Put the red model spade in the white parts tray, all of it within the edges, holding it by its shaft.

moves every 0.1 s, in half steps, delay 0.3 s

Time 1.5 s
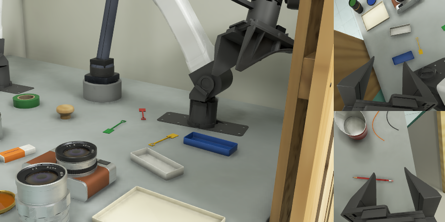C519 R352553462508593464445473421075 L526543430474587458464532588075

hold
L496498499495518493500
L488496496486546484500
L474496496477580476500
L460496498470612471500
L454496497462636468500
L450498497456652469500
L448502495451662473500
L447506492449666476500
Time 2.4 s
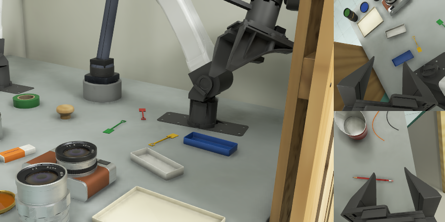C519 R352553462508593464445473421075 L523543431470587461479534592075

L445510492448666482500
L445512490445666488500
L441516487444666494500
L439520485443666500488
L434524484443666506500
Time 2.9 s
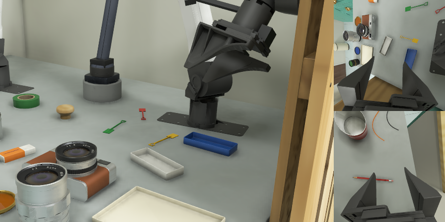C519 R352553462508593464445473421075 L514544432454586477554547570075

L425524487444666512487
L418528494445666518500
L413530504446666523488
L410538521449666529500
L413546542457666534488
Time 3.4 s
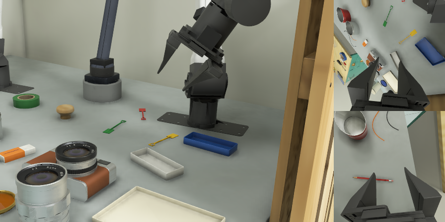C519 R352553462508593464445473421075 L503548432447585506583553482050

L419548559460664539500
L423546574463664543488
L432546591467664548500
L441540603471662550500
L452538612474662557500
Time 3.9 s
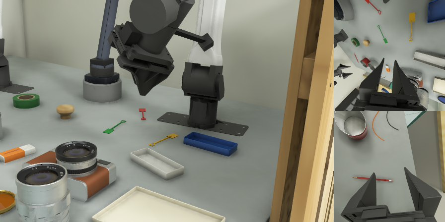C519 R352553462508593464445473421075 L489553437456584532527547416026

L465534620477662561500
L481534629483660564500
L499534635489658563500
L515534632494648558500
L529532621499632550500
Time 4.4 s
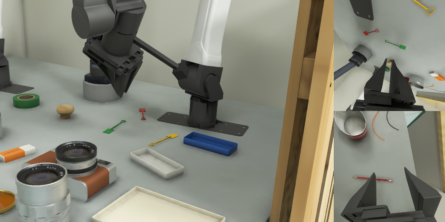C519 R352553462508593464445473421075 L480560452474582551450534420014

L532526602502608541500
L531520579506582531500
L524516556505556521500
L517512537
L511508524505520509500
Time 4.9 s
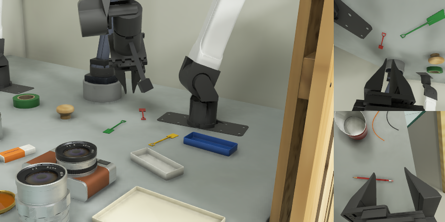C519 R352553462508593464445473421075 L483566475500581558401507491014

hold
hold
hold
L503512505499508506500
L508522499497514510500
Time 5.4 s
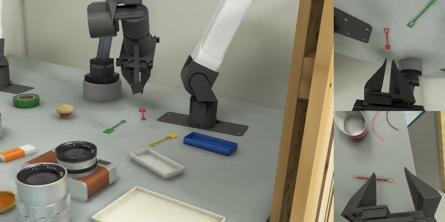C519 R352553462508593464445473421075 L487567481508581558401500514014

L512538498495518509500
L515550496495520507500
L512558498495518505500
L508560497495516505500
L504556499495512503500
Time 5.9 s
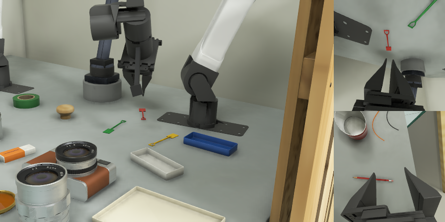C519 R352553462508593464445473421075 L488570482509581558402498518014

L504550499496508501500
L504540499498506500500
L507532497498504498500
L507524497
hold
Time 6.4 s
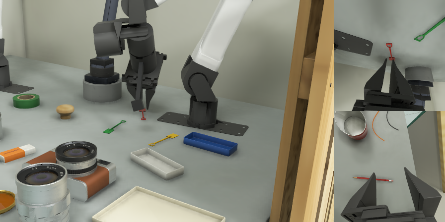C519 R352553462508593464445473421075 L491578482512582556403499523014

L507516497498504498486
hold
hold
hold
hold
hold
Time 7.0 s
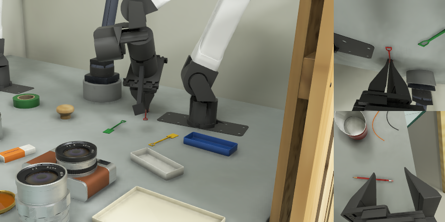C519 R352553462508593464445473421075 L492579482514582556403501524002

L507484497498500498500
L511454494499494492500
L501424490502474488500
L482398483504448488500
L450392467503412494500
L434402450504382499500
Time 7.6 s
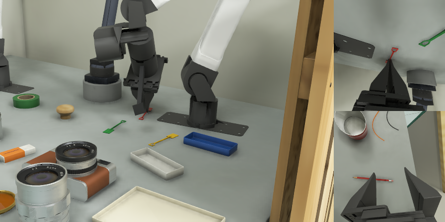C519 R352553462508593464445473421075 L493578482515581556403502524002

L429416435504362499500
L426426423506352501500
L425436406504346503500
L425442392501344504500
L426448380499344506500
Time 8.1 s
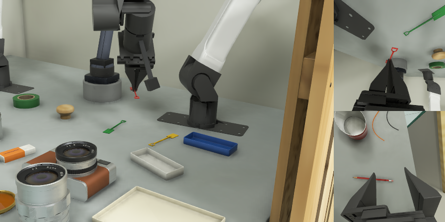C519 R352553462508593464445473421075 L484564474488582556402501478002

L432452371497342508500
L442464368497342506500
L454474368497340506500
L468486370499340506500
L478496370499338504500
